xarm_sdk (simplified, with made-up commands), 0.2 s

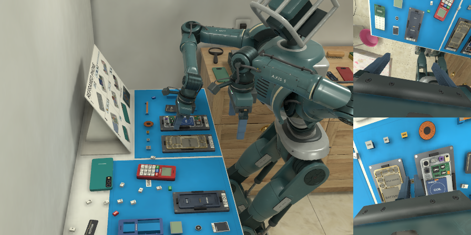R 415 -64 43, 26 0 -97, 0 -100 0, 11. L 277 311 319, 0 0 -100, 0 -100 0, 110. Base. Camera 556 1293 1032, -8 -82 -57, -100 8 3
right.set_servo_cartesian([415.3, -63.9, 43.2, -179.9, -15.1, 0.0])
right.set_gripper_position(86)
left.set_servo_cartesian([276.8, 311.2, 319.3, 179.9, 0.0, 0.0])
left.set_gripper_position(850)
base.move(0.0, 0.0, 0.0)

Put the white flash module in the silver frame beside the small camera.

right.set_servo_cartesian([415.9, -100.6, 41.2, -180.1, -15.0, 0.0])
right.set_gripper_position(67)
base.move(-0.1, 0.0, 0.0)
